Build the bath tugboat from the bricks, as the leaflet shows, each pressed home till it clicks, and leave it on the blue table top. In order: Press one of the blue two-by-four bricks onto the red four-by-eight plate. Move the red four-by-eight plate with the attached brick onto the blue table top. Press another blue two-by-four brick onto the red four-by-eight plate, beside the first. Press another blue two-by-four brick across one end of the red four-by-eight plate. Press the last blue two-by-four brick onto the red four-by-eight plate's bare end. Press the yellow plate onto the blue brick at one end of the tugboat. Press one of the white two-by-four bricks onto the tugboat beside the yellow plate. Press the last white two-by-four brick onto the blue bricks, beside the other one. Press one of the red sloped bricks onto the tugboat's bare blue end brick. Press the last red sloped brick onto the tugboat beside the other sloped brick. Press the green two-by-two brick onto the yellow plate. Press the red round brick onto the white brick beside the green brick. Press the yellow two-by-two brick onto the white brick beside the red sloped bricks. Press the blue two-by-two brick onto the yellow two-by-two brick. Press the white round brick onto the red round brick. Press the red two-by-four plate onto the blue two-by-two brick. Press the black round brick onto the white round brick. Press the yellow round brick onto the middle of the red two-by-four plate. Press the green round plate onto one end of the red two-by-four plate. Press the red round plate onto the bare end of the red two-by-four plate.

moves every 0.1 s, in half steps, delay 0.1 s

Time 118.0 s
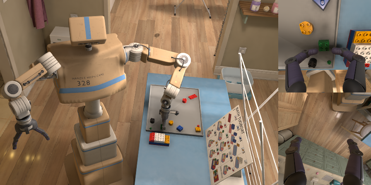C541 R380766465500600500593500537126t500426646i500574647e399691516 L552848569500600500490500401034t500526630i500475631e573746607

L499518506
L498520504
L498514502
hold
hold
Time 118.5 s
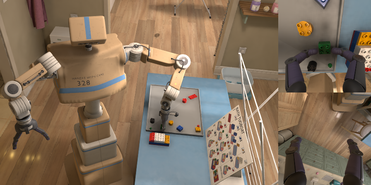C541 R380766465500600500593500537126t500426646i500574647e399691516 L552852569500600500490500401034t500526630i500475631e573748606

hold
L498498500t500495500i500505500
hold
Lt500495500i500505500
Lt500500501i500505500
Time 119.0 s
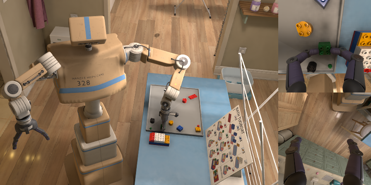C541 R380766465500600500593500537126t500426646i500574647e399691516 L552852569500600500490500401027t500522630i500479631e573748606

Lt500500499i500505498
Lt500499499i500506497
L498492502t500497498i500506497
L498484502t500496499
L504472496
L512460484t500495498i500506498
L524454465t500494497i500507497
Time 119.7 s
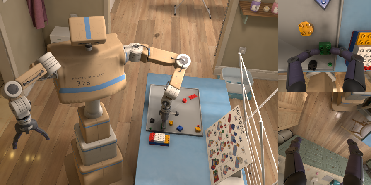C541 R380766465500600500593500537126t500426646i500574647e399691516 L553848568500600500490500401025t500522630i500480630e573746607

L536454444500502500500i500509497
L533460422
L516470410500502500500t500493497i500511495
L496482414
L482494432500502498500t500492496i500513494e475496424
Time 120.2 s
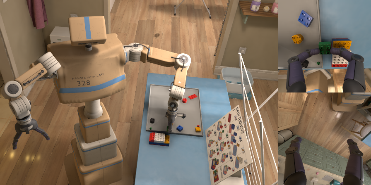C541 R380766465500600500593500537126t500426646i500574647e399691516 L559839550499600500489500401025t500522630i500480631e570743594

L476500450500502498500
L483504474
L490506487
hold
hold
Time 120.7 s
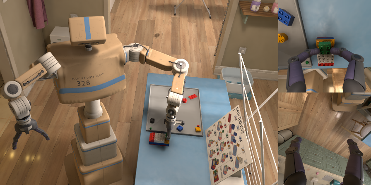C541 R380766465500600500593500537126t500426646i500574647e399691516 L556840540500600500488500401025t500522630i500480631e567743585

hold
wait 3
L498496504
hold
hold
hold
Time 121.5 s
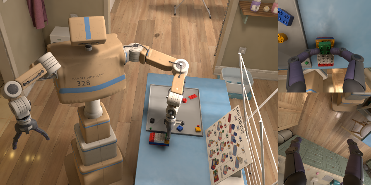C541 R380766465500600500593500537126t500426646i500574647e399691516 L556840541500600500488500401025t500522630i500480631e567743586

L498504500502502500500
L498510500504502502500
L496510500
L496508500502500500500
L496508502
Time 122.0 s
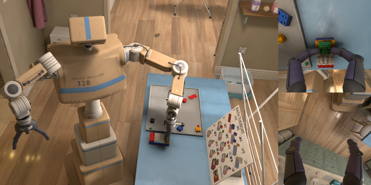C541 R380766465500600500593500537126t500426646i500574647e399691516 L556843540499600502487502401025t500522630i500480631e566744583

L496508502
L496506502
L496504502
L496506502
L498508502
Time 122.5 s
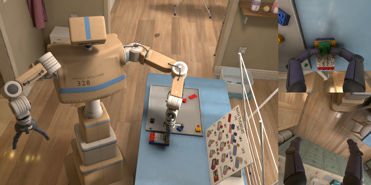C541 R380766465500600500593500537126t500426646i500574647e399691516 L555845540500600503487502401025t500522630i500480631e565746583

L498510502
L498514502
L498516502
L498516502
hold
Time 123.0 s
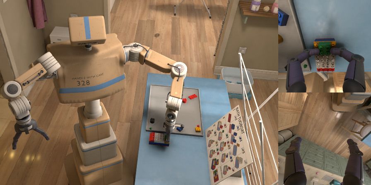C541 R380766465500600500593500537126t500426646i500574647e399691516 L555846540500600502487502401026t500522628i500479629e565747582

hold
hold
L498504504t500496499i500508498
L498496504t500500501i500501500
L498492504t500502500i500498500
L498490502
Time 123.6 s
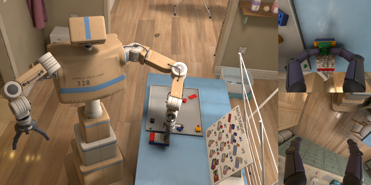C541 R380766465500600500593500537126t500426646i500574647e399691516 L555846540500600503487503401026t500522629i500479629e565746583

L498484502
L499478506t500502501i500497501
L507472523500498500500t500502501
L517468544
L528472567500496500500
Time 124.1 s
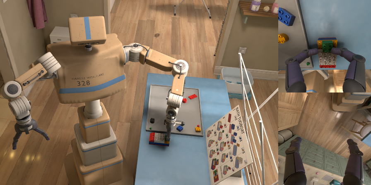C541 R380766465500600500593500537126t500426646i500574647e399691516 L557841545500600502488502401033t500525629i500476630e568743588

L536478584500494500500
L539484596500494500500i500499500
L542488598500494500500
L542490600500492500500
L542492600500492500500
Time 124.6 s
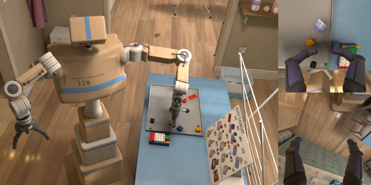C541 R380766465500600500593500537126t500426646i500574647e399691516 L568837569500600501494501400034t500526629i500475630e574741614

L540496598500494500500
L540498600500494500500
L542500600500494500500
L542502602500492500500
L540502598500492500500
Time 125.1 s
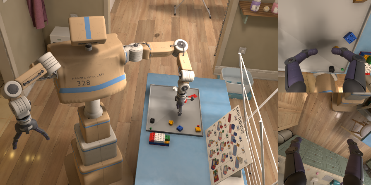C541 R380766465500600500593500537126t500426646i500574647e399691516 L580837595499600501500501400034t500526629i500475630e570740640

L542504600500494498500
L542508598500494498500e472500556
L539510596500494498500e475504547
L539514596500494498500e478504539
L537518590500494498500
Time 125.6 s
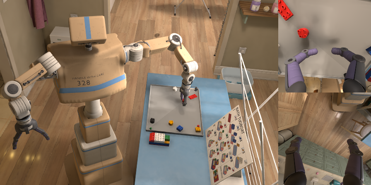C541 R380766465500600500593500537126t500426646i500574647e399691516 L592841621500600500506500400034t500526629i500475630e563740655

L531524575500494500500
L523524558
L514522535500498498500
L506514517
L499506508
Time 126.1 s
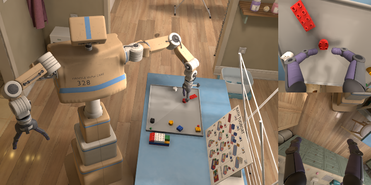C541 R380766465500600500593500537126t500426646i500574647e399691516 L598847634500600500509500400034t500526629i500475630e563740656

L496500502
L496498500
hold
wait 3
L496496498
hold
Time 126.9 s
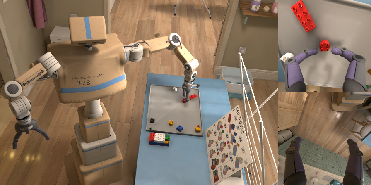C541 R380766465500600500593500537126t500426646i500574647e399691516 L598848634500600500509500400034t500526629i500475630e563740656

hold
hold
L498508502
L498520504
L498520502
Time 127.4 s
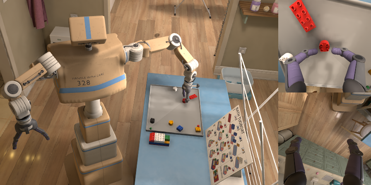C541 R380766465500600500593500537126t500426646i500574647e399691516 L598850634500600500509500400034t500526629i500475630e564741654

L498512502
L498504500
hold
hold
Lt500495500i500505500
hold
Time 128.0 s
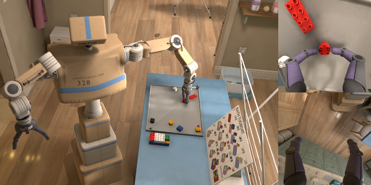C541 R380766465500600500593500537126t500426646i500574647e399691516 L598852634500600500509500400033t500525629i500475630e564741653

hold
Lt500500501i500505500
Lt500500499i500504498
Lt500499499i500505498
Lt500497499i500505498
L498488500
L496478498
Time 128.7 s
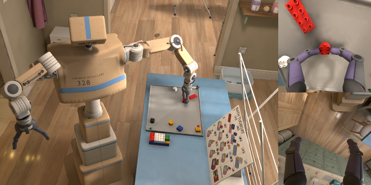C541 R380766465500600500593500537126t500426646i500574647e399691516 L598851634500600500509500400025t500522630i500480630e564741653

L486466485t500496498i500506498
L478456466500502500500t500495498
L465456442500504500500i500507497
L455460423500506500500t500494498i500509497
L451468411500506500500
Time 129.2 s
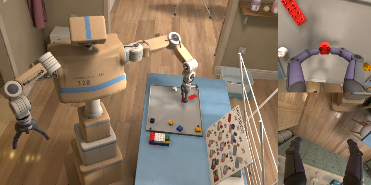C541 R380766465500600500593500537126t500426646i500574647e399691516 L591842623501600500506500400025t500521630i500480630e563739656

L449472407500506502500t500493497i500511496
L445478404500506502500t500492496i500512494
L445482404500506502500
L447484405500506502500t500491495i500514493
L447484405500508500500
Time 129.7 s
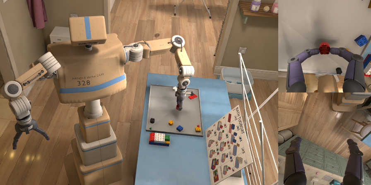C541 R380766465500600500593500537126t500426646i500574647e399691516 L577837597500600500501500400025t500521630i500480631e569740642

L445486406500508500500
L445490404500506502500
L445492404500506502500e516502395
L445494404498508500500e508500392
L445494406498508500500e499498391
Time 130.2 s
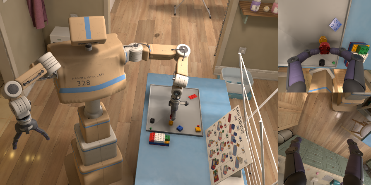C541 R380766465500600500593500537126t500426646i500574647e399691516 L563835571500600500494500400025t500521630i500480631e574741617

L445496406500506500500
L447500407500506500500
L449504411498506500500
L455506425498506500500
L463510438
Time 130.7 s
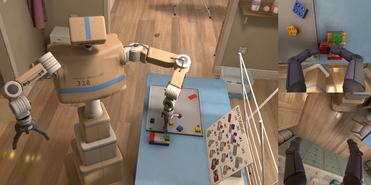C541 R380766465500600500593500537126t500426646i500574647e399691516 L550836547500600500488500401025t500521630i500480631e569742591

L478512462498502500500
L488512479498502500500
hold
L498500500
hold
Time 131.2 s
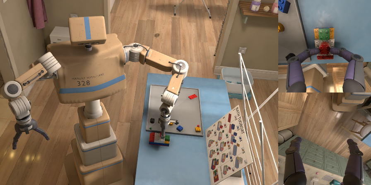C541 R380766465500600500593500537126t500426646i500574647e399691516 L547839541500600500487500401025t500521630i500480631e566744585

hold
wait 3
L498496504
hold
hold
hold
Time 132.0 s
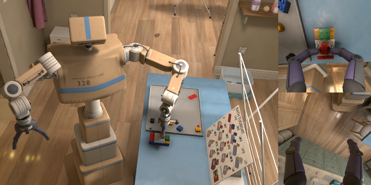C541 R380766465500600500593500537126t500426646i500574647e399691516 L547839542500600500487500401025t500521630i500480631e567744585

L500502500502500498500
L500506500504500496500
L498508500
L496506500
L498504502
L502502502
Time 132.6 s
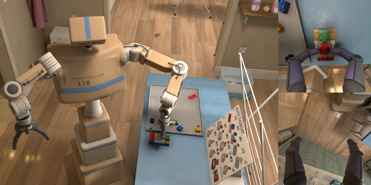C541 R380766465500600500593500537126t500426646i500574647e399691516 L547841541501600501487502401025t500521630i500480631e565745583

L502502502
L498502502
L498506502
L498512502
L498516502
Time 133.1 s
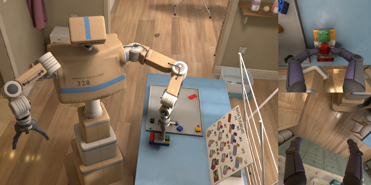C541 R380766465500600500593500537126t500426646i500574647e399691516 L548842541502600501487501401025t500521629i500479631e565746583

L498518502
L498516504
L498514504
Lt500492498
hold
L498510504t500494499i500511497
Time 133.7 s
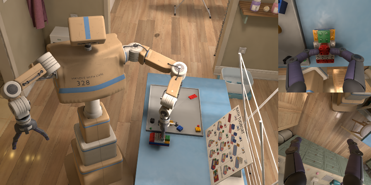C541 R380766465500600500593500537126t500426646i500574647e399691516 L548843541502600501487501401026t500521628i500479629e565747583

L498504504t500498500i500504500
L498496504t500501500i500499500
L498492504t500502500i500498500
L498490502
L498484502t500502500
L500478504t500502501i500498501
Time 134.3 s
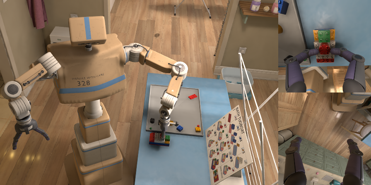C541 R380766465500600500593500537126t500426646i500574647e399691516 L548842541501600501487501401029t500523629i500477629e565746583

L517474510t500502501i500498501
L540476517500498500500t500502501
L563480525500496500500
L582486531500496500500i500499501
L593492538500496502500
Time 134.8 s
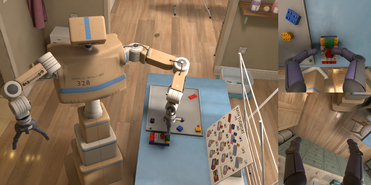C541 R380766465500600500593500537126t500426646i500574647e399691516 L560837546501600501489501401034t500526630i500475630e569742591

L597496539500494500500
L599500539500494500500
L599504537498494500500e506494517
L595508537498494498500e503500510
L597510537
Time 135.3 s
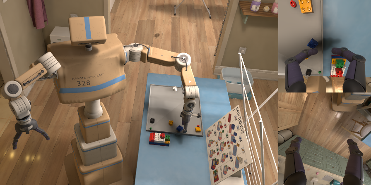C541 R380766465500600500593500537126t500426646i500574647e399691516 L587838555500600501494501400034t500526630i500475631e572741600

L591516538500496498500
L587520534500494498500
L571526526
L550528518500498498500
L527524511500498498500
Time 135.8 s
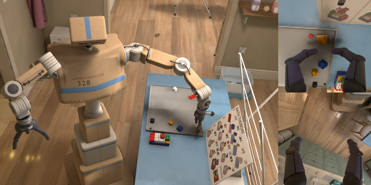C541 R380766465500600500593500537126t500426646i500574647e399691516 L608845563499600501498501400034t500526630i500475631e569748592

L511516507
L500508504
hold
hold
hold
hold
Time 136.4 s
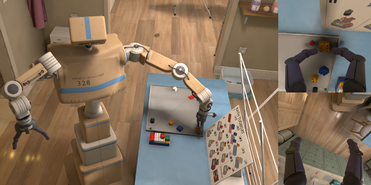C541 R380766465500600500593500537126t500426646i500574647e399691516 L610848563500600500498500400034t500526630i500475631e567752590

hold
L492494503
hold
hold
hold
L492508503
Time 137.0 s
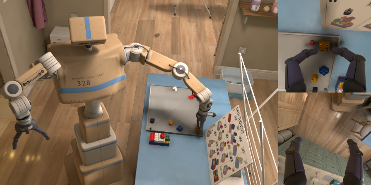C541 R380766465500600500593500537126t500426646i500574647e399691516 L610847564500600500498500400034t500526630i500475631e568751591

L492518503
L492520503
L494512505
L494504503
L496498502498500500500
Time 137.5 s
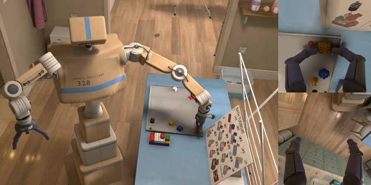C541 R380766465500600500593500537126t500426646i500574647e399691516 L609852564500600501498501400034t500526630i500475631e566755589

hold
Lt500494500i500505500
hold
Li500505500
Lt500503500i500501499
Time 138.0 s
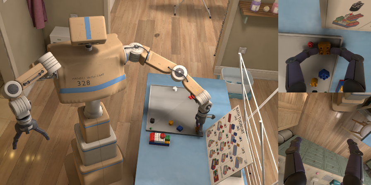C541 R380766465500600500593500537126t500426646i500574647e399691516 L610852564500600500498500400027t500522630i500478631e566755589

Lt500500499i500505498
Li500506497
L494494503t500497499
L494486501i500505499
L492476501t500496499
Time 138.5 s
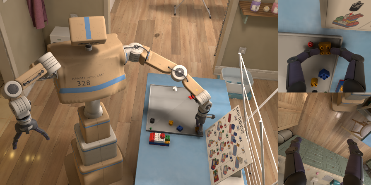C541 R380766465500600500593500537126t500426646i500574647e399691516 L609851564500600500498500400026t500523630i500480630e567754590

L477460497i500506498
L457450491500502500500t500495498i500507497
L428448484t500494497i500509496
L407454477500504500500
L394460470500506502500t500493497i500510495
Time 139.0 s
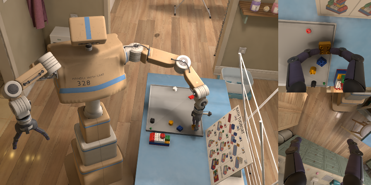C541 R380766465500600500593500537126t500426646i500574647e399691516 L596840560501600499496499400025t500522630i500480630e572744602

L390468468502506502500
L390476468502504502500t500492497i500512495
L388480469500504502500t500491496i500513494e495492474
L385484467500506502500e491496459
L386486469e488498447
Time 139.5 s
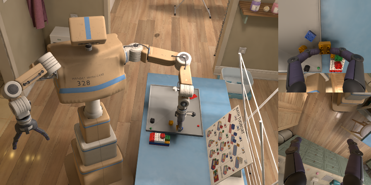C541 R380766465500600500593500537126t500426646i500574647e399691516 L568834551501600499492500400025t500522630i500480631e572741599

L388490469500504504500
L392494470500506502500
L404498473
L423504479502504502500e473494439
L450506488
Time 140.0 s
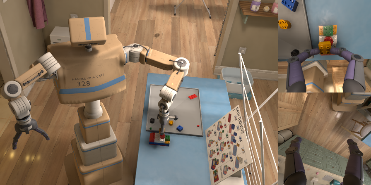C541 R380766465500600500593500537126t500426646i500574647e399691516 L542834544501600500488500401025t500522630i500480631e566741584

L471506493
L486506500
hold
hold
hold
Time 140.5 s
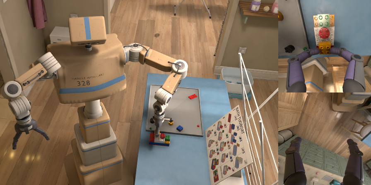C541 R380766465500600500593500537126t500426646i500574647e399691516 L538836543500600500487500401025t500522630i500480631e565742581

hold
hold
L502498502
hold
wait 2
L500502502498500500500
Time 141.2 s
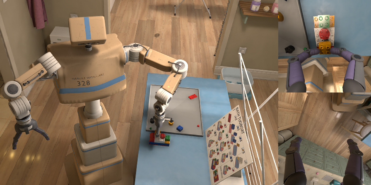C541 R380766465500600500593500537126t500426646i500574647e399691516 L539836543500600500487500401025t500522630i500480631e565742582

L502508502496500498500
L502516502
L500518502
L500516502
L500510500
